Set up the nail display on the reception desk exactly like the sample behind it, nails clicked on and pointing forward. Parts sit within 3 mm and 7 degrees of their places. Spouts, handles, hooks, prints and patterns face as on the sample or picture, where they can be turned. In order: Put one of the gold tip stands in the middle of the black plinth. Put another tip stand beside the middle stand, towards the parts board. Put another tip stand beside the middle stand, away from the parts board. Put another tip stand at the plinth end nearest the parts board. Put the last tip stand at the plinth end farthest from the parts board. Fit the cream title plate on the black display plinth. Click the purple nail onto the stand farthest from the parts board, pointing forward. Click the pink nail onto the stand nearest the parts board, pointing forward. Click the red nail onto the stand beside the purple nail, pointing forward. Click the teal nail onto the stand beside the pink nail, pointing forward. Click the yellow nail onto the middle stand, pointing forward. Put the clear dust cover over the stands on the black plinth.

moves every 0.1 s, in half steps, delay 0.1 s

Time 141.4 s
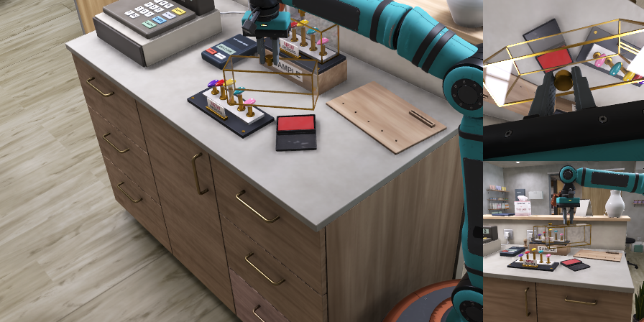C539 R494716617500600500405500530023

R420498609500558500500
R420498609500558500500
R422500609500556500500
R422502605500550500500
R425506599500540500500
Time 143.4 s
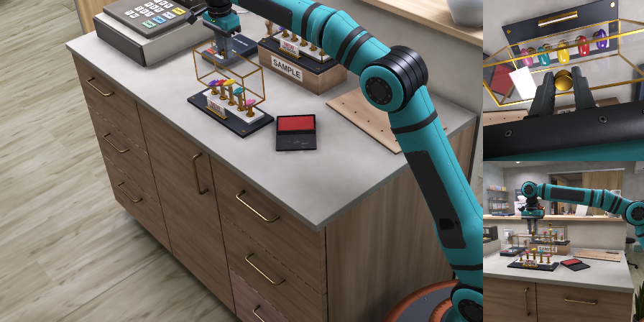C539 R466734654500600500437500578023

R502560498
R502542498
R502528498
R502514498
hold
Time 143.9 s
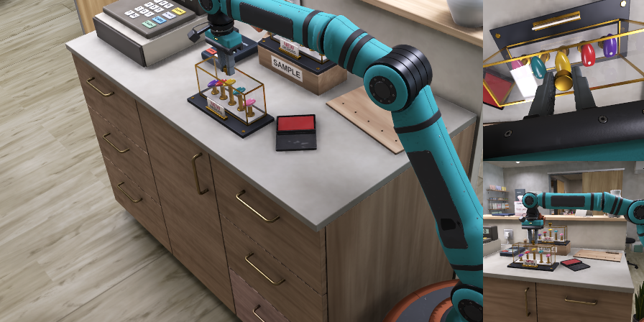C539 R466745654500600500437500578023

hold
R502500498500500500517
hold
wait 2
R502494498
R502478498
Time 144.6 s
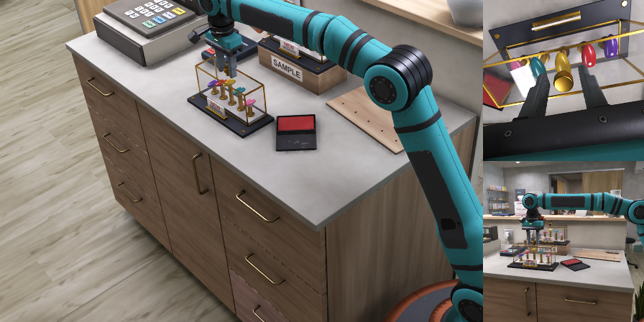C539 R466746654500600500437500578040

R502458498
R504428499
R502410498
R502412498
R502428498
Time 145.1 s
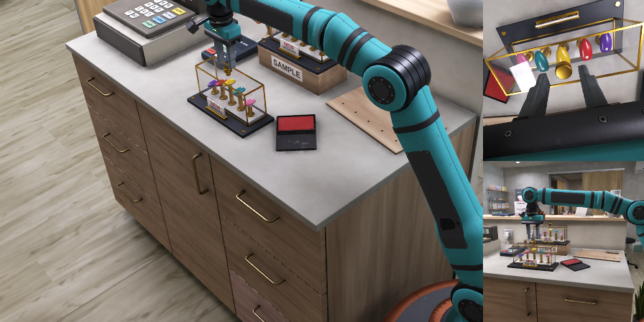C539 R466736654500600500437500578040

R503456496
R505476497
hold
hold
hold
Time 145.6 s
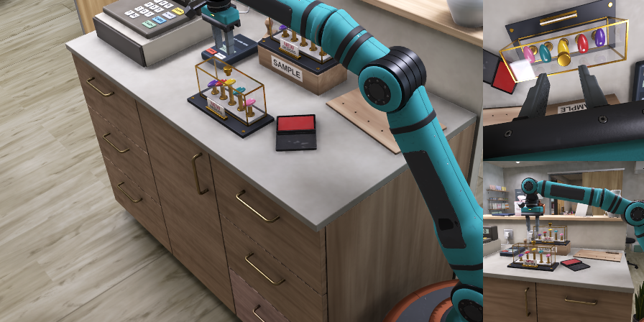C539 R466727654500600500437500578040

hold
hold
hold
hold
hold
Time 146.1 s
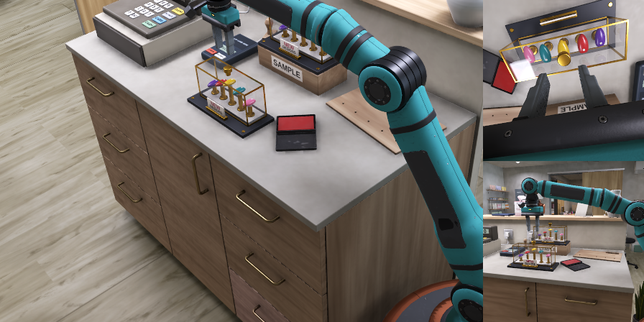C539 R466727654500600500437500578040

hold
hold
hold
hold
hold
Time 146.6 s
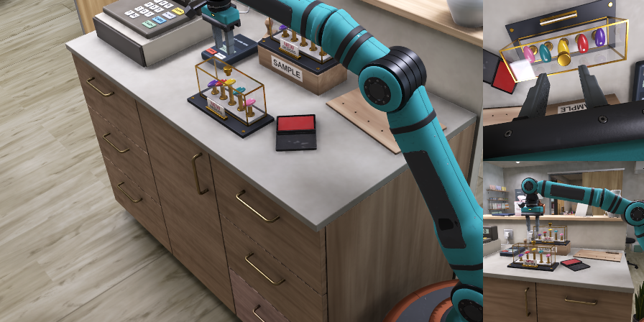C539 R466727654500600500437500578040

done
